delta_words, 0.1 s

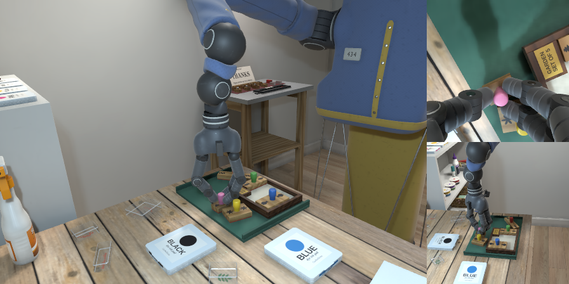R -5 391 692, 0 100 0, 99 0 12, 9, tips 0 -17 176, 15 15 178, -15 14 178. Camera 441, -2 34 94, 100 5 0

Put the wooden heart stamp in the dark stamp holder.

R close 3t500499500i500499500m500495500
